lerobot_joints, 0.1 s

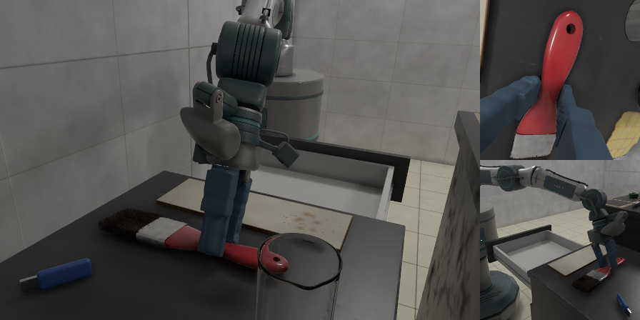R joints -29 82 22 -8 52 110, 814 405 22, 40 10 -91, 89 20 41, 27. Torso joints 19. Camera 1120 661 293, -76 -54 -36, -59 81 3
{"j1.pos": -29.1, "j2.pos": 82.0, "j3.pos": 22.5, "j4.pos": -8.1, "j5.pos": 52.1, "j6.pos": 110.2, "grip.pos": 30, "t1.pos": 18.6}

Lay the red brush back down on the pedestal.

{"j1.pos": -29.2, "j2.pos": 82.3, "j3.pos": 21.8, "j4.pos": -8.2, "j5.pos": 52.5, "j6.pos": 110.2, "grip.pos": 47, "t1.pos": 18.6}
